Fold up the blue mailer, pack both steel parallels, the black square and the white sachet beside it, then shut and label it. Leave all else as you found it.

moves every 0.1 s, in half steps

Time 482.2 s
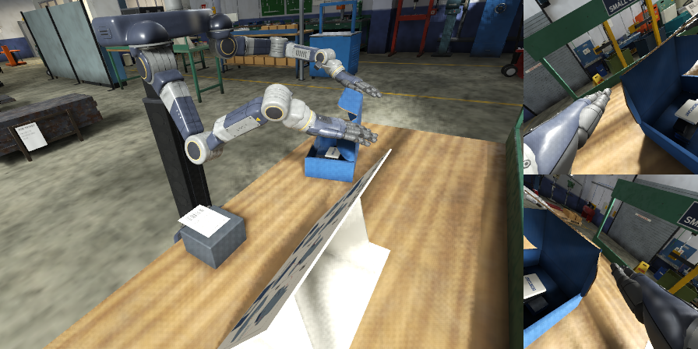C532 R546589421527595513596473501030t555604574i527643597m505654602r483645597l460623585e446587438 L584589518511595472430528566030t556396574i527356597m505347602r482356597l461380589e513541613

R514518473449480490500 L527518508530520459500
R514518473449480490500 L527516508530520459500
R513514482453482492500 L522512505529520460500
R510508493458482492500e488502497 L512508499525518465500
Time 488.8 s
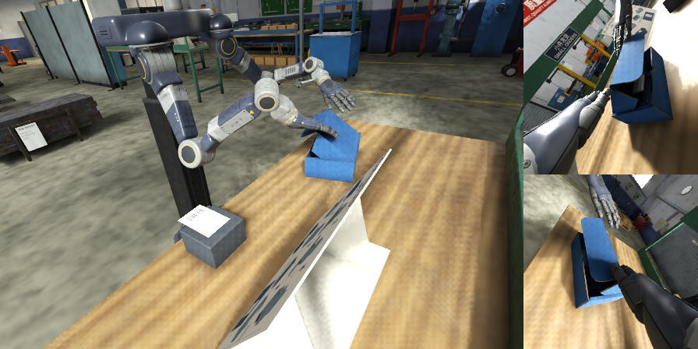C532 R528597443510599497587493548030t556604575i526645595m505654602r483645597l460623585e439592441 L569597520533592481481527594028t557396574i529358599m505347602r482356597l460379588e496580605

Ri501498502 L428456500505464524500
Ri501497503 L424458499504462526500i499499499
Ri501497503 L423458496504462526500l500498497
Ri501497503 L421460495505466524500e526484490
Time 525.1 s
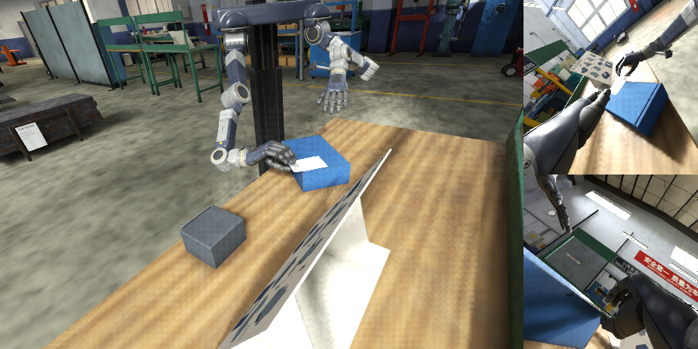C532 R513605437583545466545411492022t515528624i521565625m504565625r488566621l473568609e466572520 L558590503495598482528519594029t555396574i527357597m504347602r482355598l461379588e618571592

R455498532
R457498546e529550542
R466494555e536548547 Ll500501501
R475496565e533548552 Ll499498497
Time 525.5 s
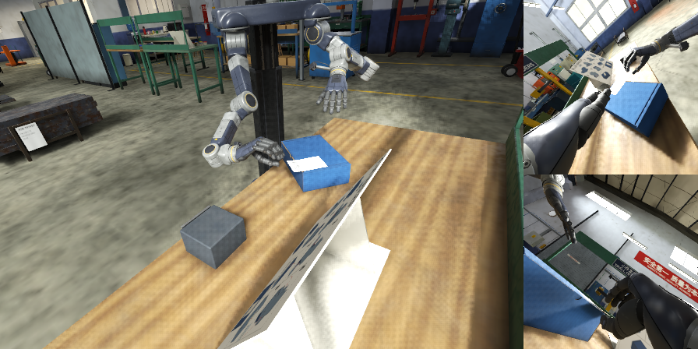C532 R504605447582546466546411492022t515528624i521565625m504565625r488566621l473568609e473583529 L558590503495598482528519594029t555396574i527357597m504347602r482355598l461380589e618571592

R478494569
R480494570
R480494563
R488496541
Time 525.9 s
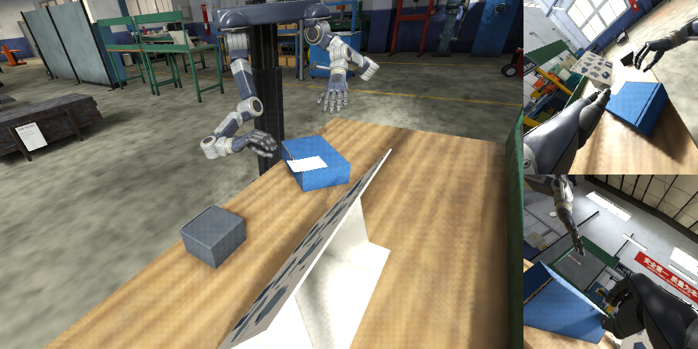C532 R499604461582546466546411492022t515528624i521565625m504565625r488566621l473568609e477593542 L558589503495598482528519594029t555396574i527357597m504347602r482355598l460379588e618571592

hold
hold
hold
hold
hold
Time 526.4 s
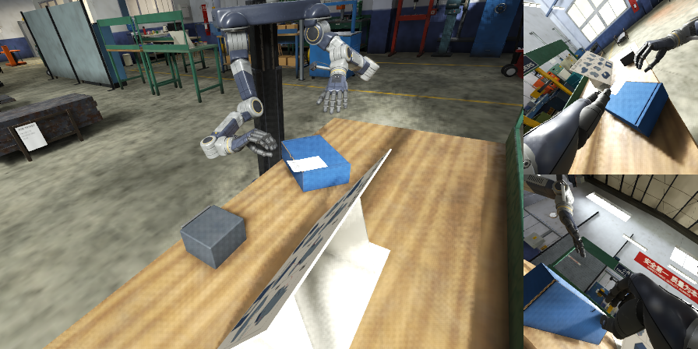C532 R499604461583545466545411492022t515528624i521565625m504565625r488566621l473568609e477593543 L559590503495598482528519594029t555396574i527357597m504347602r482355598l460379588e618571592

B500498502
B498492507
B497483514
B495473522
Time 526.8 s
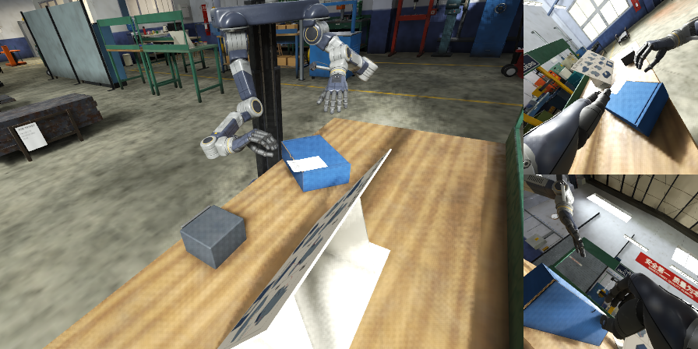C532 R500604461583546468546411493022t515528624i521565625m504565625r488566621l473568609e476593542 L559590503495598482527519595029t555396574i527357597m504347602r482355598l460379588e615571594

B494464529
B493457535
Ll500501501 B492450540
Ll500498497 B491445545
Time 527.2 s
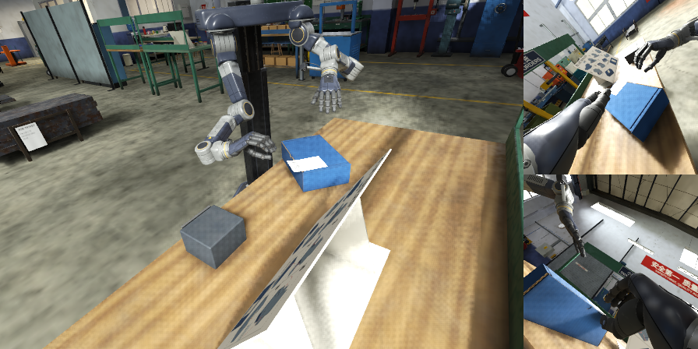C532 R498604456586545477546411498022t515528624i521565625m504565625r488566621l473568609e466593534 L552589504497598481516519597029t555396574i527357597m504347602r482355598l460380589e599571600

B491440550
B491437552
B490434554
B490433555
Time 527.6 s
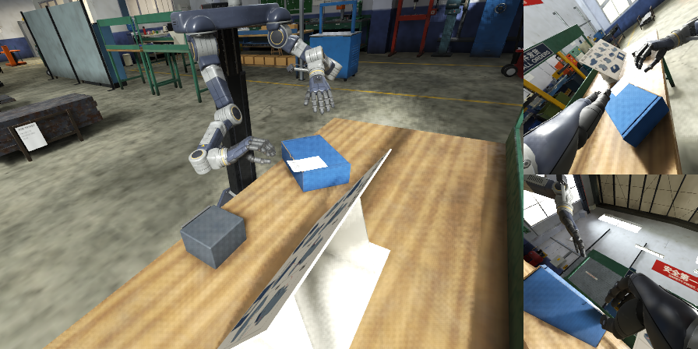C532 R497604448589545491546411505022t515528624i521565625m504565625r488566621l473568609e453593520 L543590504500598481500519598029t555396574i527357597m504347602r482355598l461379588e574571607

B491434554
B491436552
B491439551
B491443548
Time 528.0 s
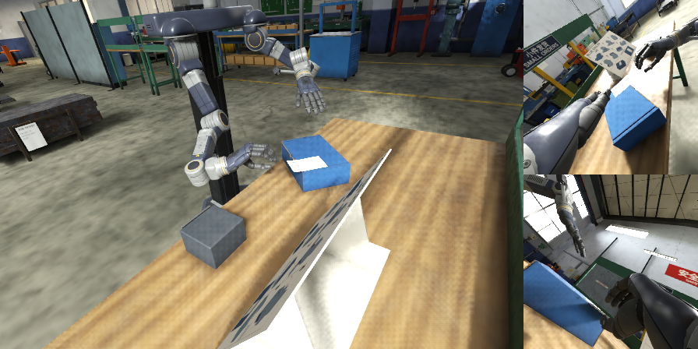C532 R498605440589545506544411512022t515528624i521565625m504565625r488566621l473568609e443593504 L533590503503598482484519597029t555396574i527357597m504347602r482355598l461379588e548571609

B492448542
B493455537
B494463531
B495471524
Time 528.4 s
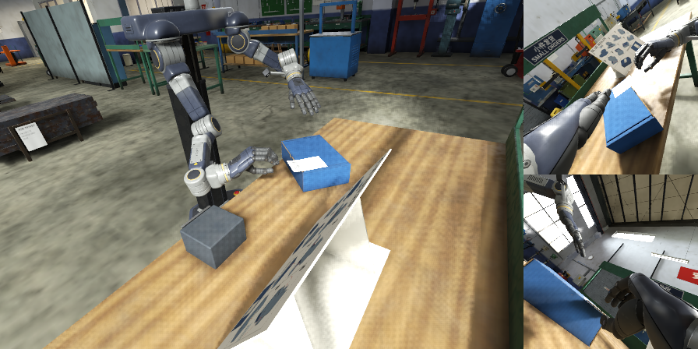C532 R499605434588545516542411517022t515528624i521565625m504565625r488566621l473568609e437593492 L527589501506598482473518595029t555396574i527357597m504347602r482355598l461379588e529571608

B496479517
B497488510
hold
hold
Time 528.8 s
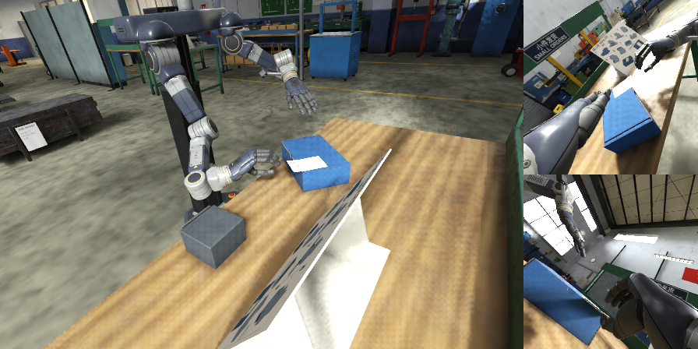C532 R500605433587545519542411519022t515528624i521565625m504565625r488566621l473568609e436593488 L525589500506598483470519593029t555396574i527357597m504347602r482355598l461379588e523571608

hold
hold
hold
hold
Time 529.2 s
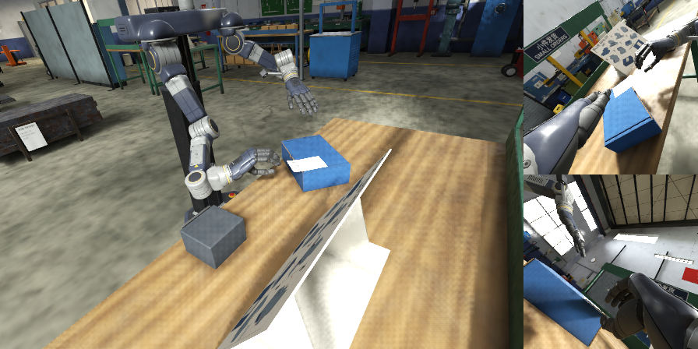C532 R500604433587545519542411519022t515528624i521565625m504565625r488566621l473568609e436593488 L526590501506598482470519594029t555396574i527357597m504347602r482355598l461379588e524571608

Ll500501501
Ll499498497
hold
hold
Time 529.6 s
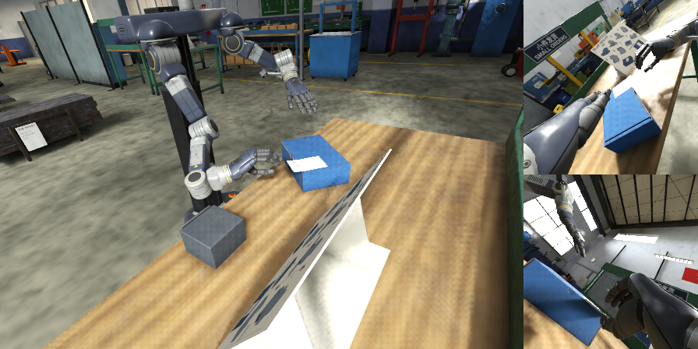C532 R500604433587545519542411519022t515528624i521565625m504565625r488566621l473568609e436593488 L525590501506598482470519594029t555396574i527357597m504347602r482355598l460380589e524571608

R506508505509500495500
R516518507515502491500
R527520508513502491500 Ll500498497
R533518510510500493500
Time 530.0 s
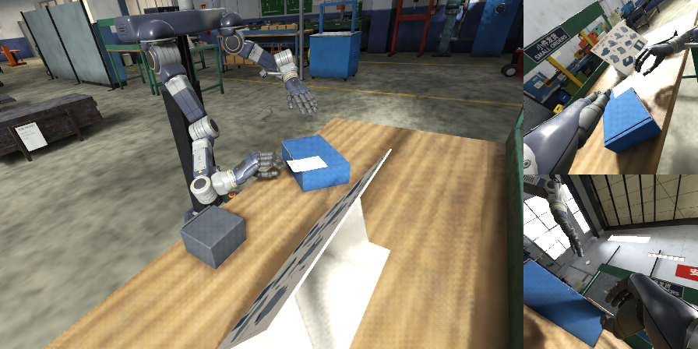C532 R504608434589539522538408511022t515528624i521565625m504565625r488566621l473568609e436593488 L525590501506598482470519594029t555396574i527357597m504347602r482355598l460379588e524571608

R521508507
hold
R498498504
hold
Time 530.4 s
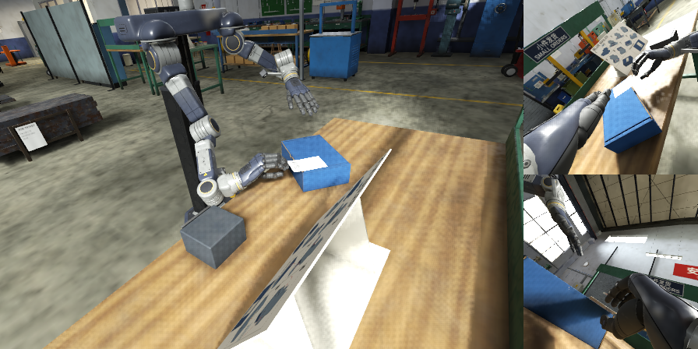C532 R507609435590538523537407509022t515528624i521565625m504565625r488566621l473568609e437592488 L525590501506598482470519594029t555396574i527357597m504347602r482355598l461380588e524571608

R501498503
R517498506501502498500
R532498512
R535498514500502500500
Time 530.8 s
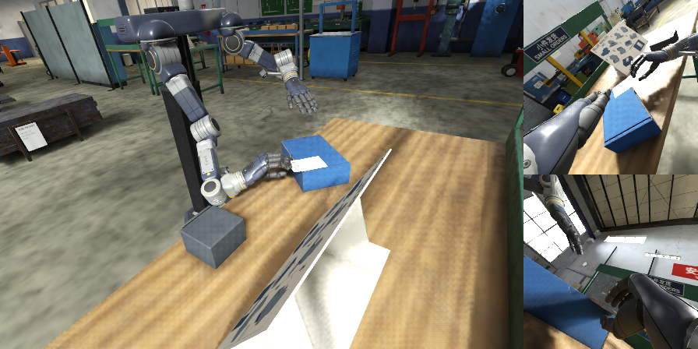C532 R509609436590537522536407509022t515528624i521565625m504565625r488566621l473568609e438592489 L525590501506598482470519594029t555396574i527357597m504347602r482355598l461380588e524571608

R529498509
R515498505
hold
hold
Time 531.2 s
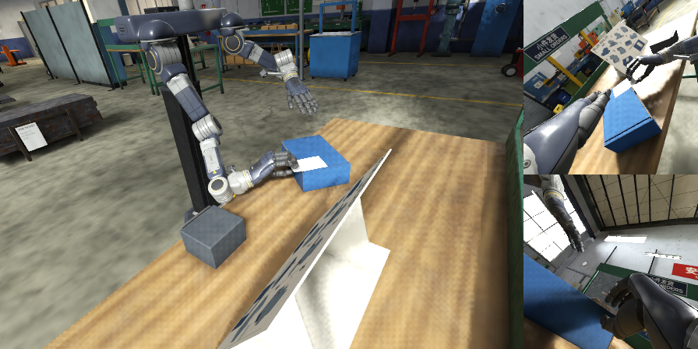C532 R515609437590537522536407509022t515528624i521565625m504565625r488566621l473568609e439592489 L525590501506598482470519593029t555396574i527357597m504347602r482355598l461380588e524571608

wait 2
Rt500505500i500496500m500495500r500495500l500495500
hold
R499498502i500495500m500495500r500495500l500495500
Rt500504500i500495500m500495500r500495500l500496500
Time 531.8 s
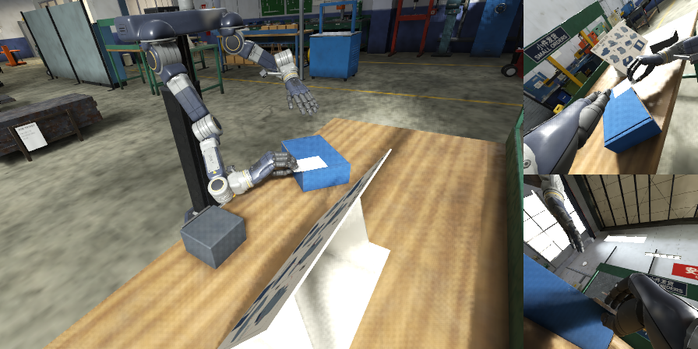C532 R514609437590537522536407509013t515533624i521561625m504560625r488561622l472563609e439592489 L525590501506598482470519594029t555396574i527357597m504347602r482355598l461379588e524571608

Rt500504500i500495500m500495500r500495500l500496500
Rt500504500i500495500m500494500r500495500l500495500
Rt500504500i500495500m500494500r500495500l500495500
Rt499504500i500495500m500497500r500495500l500495500
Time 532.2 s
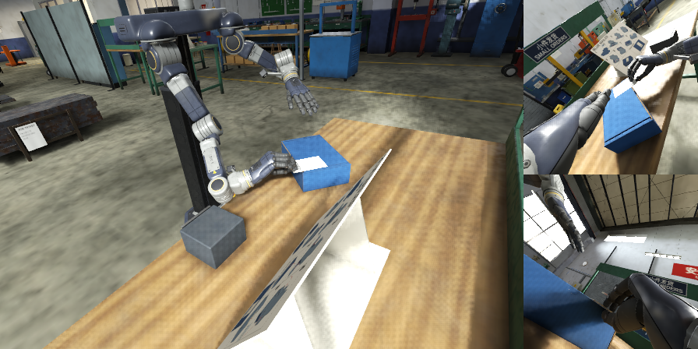C532 R514609437590537522536407509002t516537624i521555626m504554626r488555622l472557609e439592489 L525590501506598482470519593029t555396574i527357597m504347602r482355598l461379588e524571608

Rt499504500i500495500m500500499r500496500
Rt500501500i500498500m500498499r500496500l500496500
Rt501505498i499497498m500496498r500499499l500495500
Rt501509496i499495497m500495498r500498499
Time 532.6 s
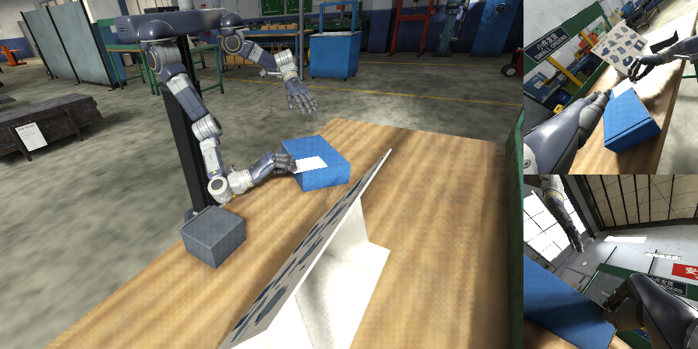C532 R514609437590537522536407509000t515538625i521552626m504553625r488551622l472551609e439592489 L525590501506598482470519593029t555396574i527357597m504347602r482355598l461379588e524571608

R499500502t501513495i499496497
Ll500501501
Ri500495497m500498499 Ll500498497
Rm500497499
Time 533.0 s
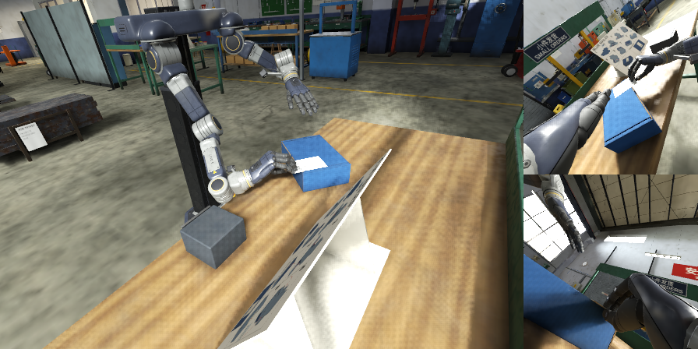C532 R515609437590537522536407509000t515540624i521552625m504552625r487551622l472549609e439592489 L525590501506598482470519593029t555396574i527357597m504347602r482355598l461380589e524571608

Rr500498499
hold
Ll499498497
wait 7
R499494502
R499486502
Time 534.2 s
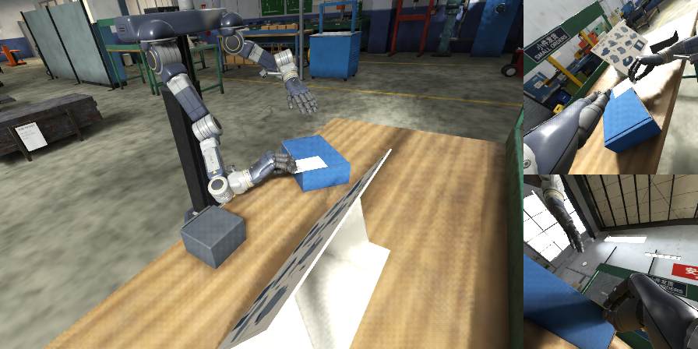C532 R515608437590537522536407509000t515540624i521552625m504552625r487551622l472549609e439592489 L525590501506598482470519593029t555396574i527357597m504347602r482355598l461380589e524571608

R497470501
R496454500
R496442500e512498512
R497434501
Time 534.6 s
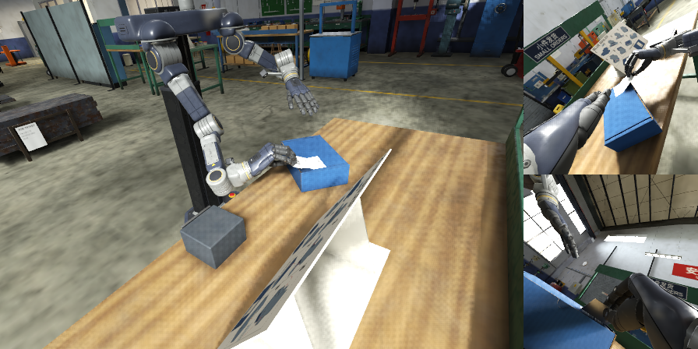C532 R515600437590538522537407509000t515541624i521552625m504552625r487550621l472549609e440592492 L526590501506598482470519593029t555396574i527357597m504347602r482355598l461380588e524571608

R500430500
R502430501
R503446503
R499472502
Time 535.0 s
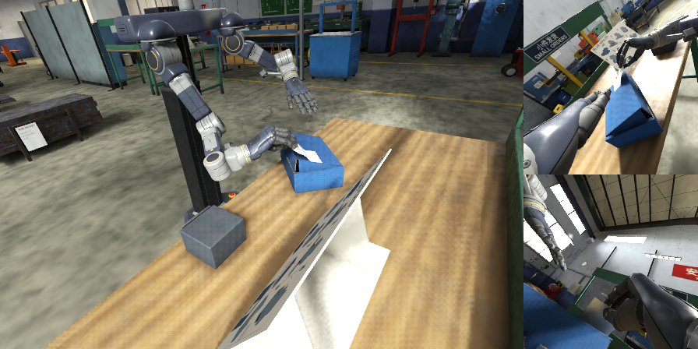C532 R515587438590538522537407509000t515541623i521553625m504552625r487550621l472549609e442592494 L525590501506598482470519594029t555396574i527357597m504347602r482355598l461380588e524571608

R497492501t501509497i499493497m500498499
hold
hold
L495522472497504516500
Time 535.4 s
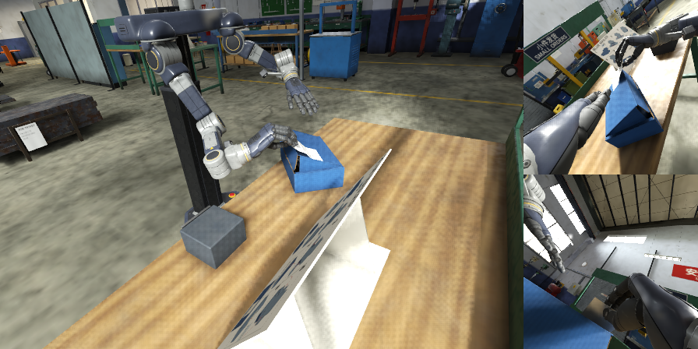C532 R516586438590537522536407509000t515541624i521552625m504552625r487550621l472549609e442592494 L525590501506598482470519593029t555396574i527357597m504347602r482355598l461379588e524571608

L496544441494510532500
L494552430492512538500
L495552434491510535500
L488550459494504524500
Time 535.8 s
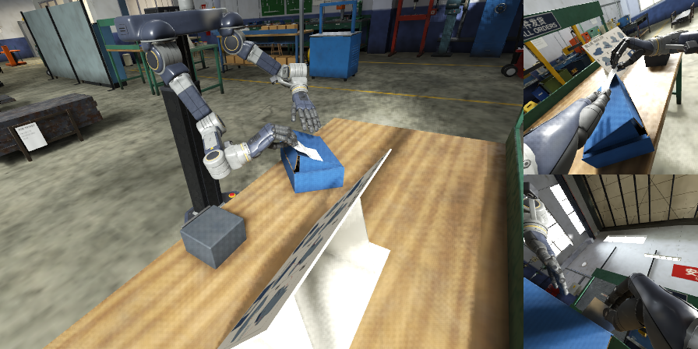C532 R516586438590537522536407509000t516541624i521552625m504552625r487550621l472549609e442592494 L524600487479595478473515595029t555396574i527357597m504347602r482355598l461379588e522574599

L482544485497500507500
R498502504498502504500 L483536499499500493500
R501508503497504507500 L487530501500500485500e495506502
R503512503497502512500 L491524500501500483500m500499499
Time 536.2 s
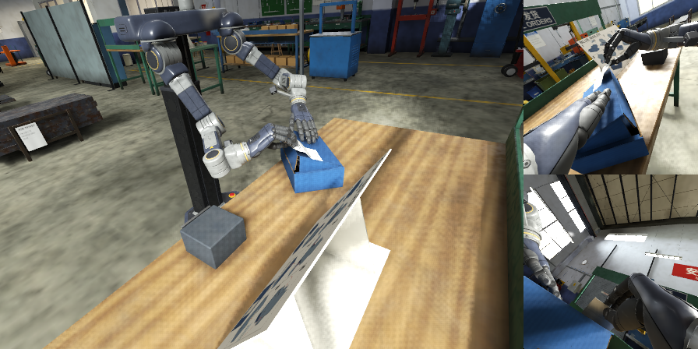C532 R515587438590540520539408509000t515541624i521552625m504552625r487550621l472549609e441592495 L521609485481595477473517595030t555396574i527356596m504346601r482355598l460379588e519577598

R503514503499502513500 L493524501504500482500m501501501
R504514502499504513500 L495524502504500482500l500501500
R505514502496504514500t500508497 L497522501504500482500i500501500
R505512504496504514500 L497522501504502482500l500497496
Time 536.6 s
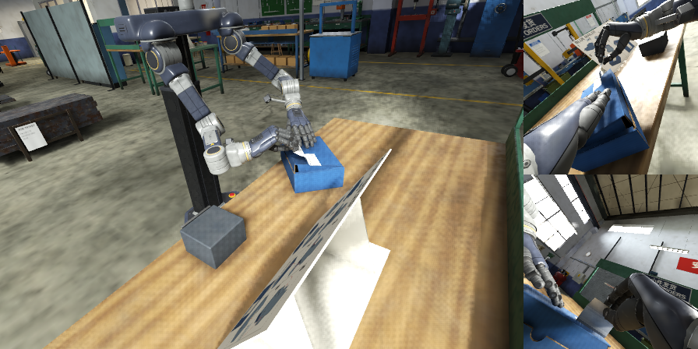C532 R516590438586548518547412509000t515541624i521552625m504552625r487550621l472549609e440593496 L521613485492597479475519595031t555396574i527356596m504345600r482355598l461381590e517579598

R507512503497504512500 L497524501504502482500i500501501
R507510503497502512500e507498503 L499526502504500486500i500501502m501503503l499496495
R504506502498500510500 L499526502503500493500
R501500503 L499518502502500496500i500501501
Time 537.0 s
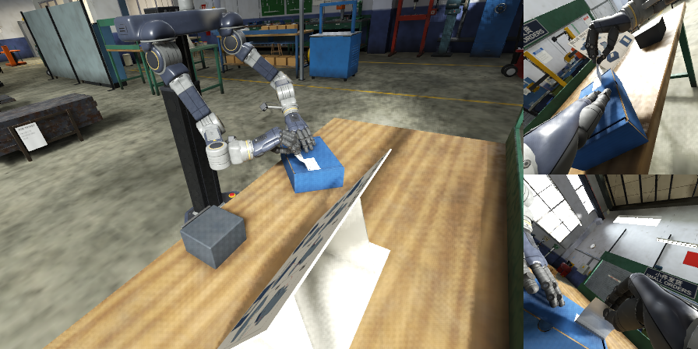C532 R518594438581557515556418510000t515541623i521552625m504552625r487550621l472549609e441593497 L521619484504598480477520595031t555396574i527356596m504344599r482354596l461380588e516581598

Lr501501501
hold
Lm501504505
Li500502502r501502502
Lm501505506
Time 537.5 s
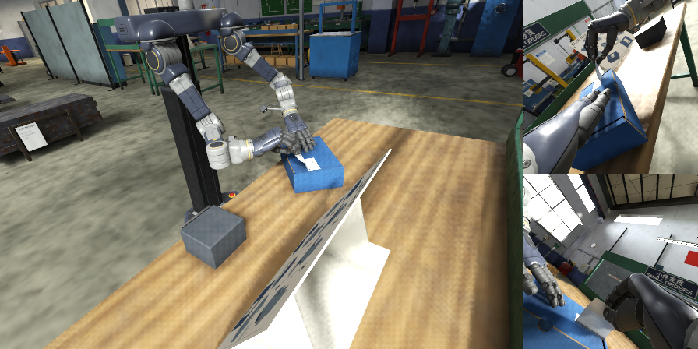C532 R518593438581557515556418511000t515541623i521552625m504552625r487550621l472549609e441593497 L522619484505598479477522595031t555396574i527356596m504344599r482354596l461380588e515582598

R500498500t501511496i500493497 Li500502503m501506507
R504496502t501516494i499490496m501496498r501499500 L498510504i500502503r501502503
R507496503499502502500t501517493 L498512504m501507508
R509496504 L500516504r501503503
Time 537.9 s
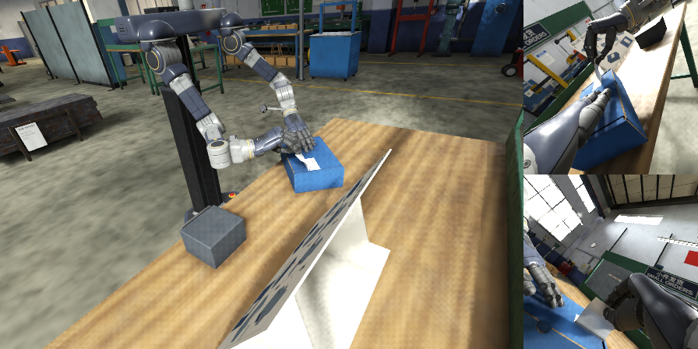C532 R519593438581558514557418510000t515542623i520552625m504552625r488549621l472549609e441593497 L522619484505597478478522595031t555396574i527356596m504344599r482354596l461380588e514582599

R510496502501500503500i500489495 L500516504m501508509r501502503
R510496502t501515494m500495498 L499514502i500502503r500503503
R508496501 Lm501508509
R510496502499500502500 Lm501509510r500502502
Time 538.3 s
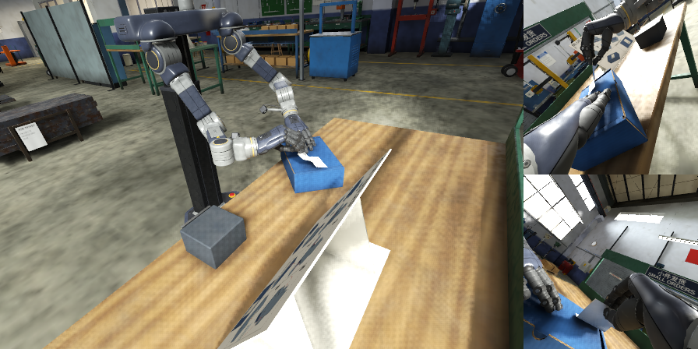C532 R521592439580559514558419510000t515542623i522552625m504553626r488549621l472549609e442593497 L522620484506597477478523595031t555396574i527356597m504345600r482354596l461379588e514582599

R511496500 Li500505505m501509510r500503503
R510494502499500502500 Li500502502r500503504
R508494501 Li500504504m501510510
R508496501498500504500 Li500501501
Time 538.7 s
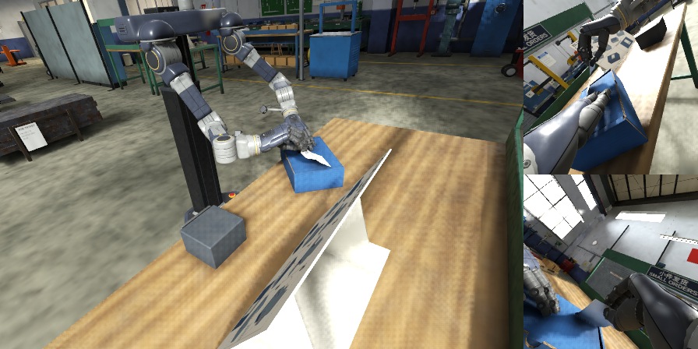C532 R523591439579560514559420511000t515542623i522551625m504553626r488549621l472549609e443592496 L522620484506597477478524595030t555396574i527357598m504346601r482355597l461379588e514582599

R510496502 Lm501510510r500503503
R510494502501500503500 Lr500502502
R508492501501500503500 Li500501501
R506492501499500502500 Lm501510511r500503503
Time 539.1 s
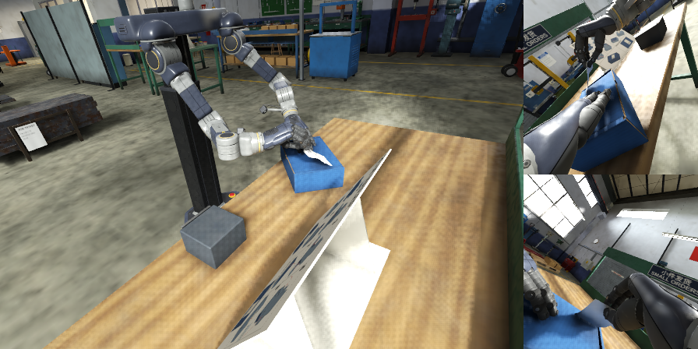C532 R525591439577562514561421511000t515542623i522551625m504553626r488549621l472549609e444591496 L522620484506597477478524595030t555396574i527357597m504346601r482355597l460379588e514582599

R508492501498500504500
R507492503 Li500501501m501511511
R507490503499500502500t502515494i498490496m501493497
R506492501499500502500 Li500501500l500501501
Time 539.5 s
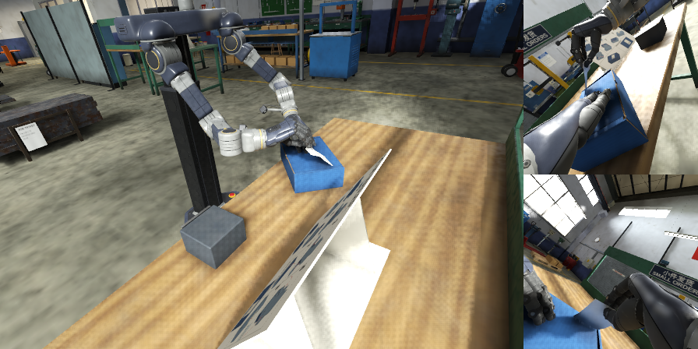C532 R527589440576563514562423511000t515542623i522552625m504553626r488549621l472549609e445591495 L522620484506597477478524595030t555396574i527357597m504346601r482355597l460379588e514582599

R506492501498500504500 Lm501511511l500498497
R506492501
R508490501501500503500 Li500502502m501512512
R508490501500500504500
